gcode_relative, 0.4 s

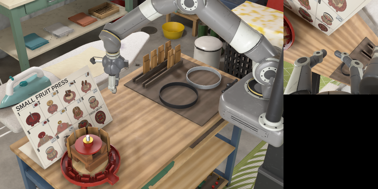R 647 248 222, 7 -8 -99, 57 -81 11, 23, tips 0 -25 176, 30 125 157, 0 22 178, -30 125 157. Base. Camera -435 1197 1266, 55 -57 -61, -72 -69 0

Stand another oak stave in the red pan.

G91 G1 X22.6 Y-108.6 Z-7.0 A0.7 B0.4 C-25.4 S23.3
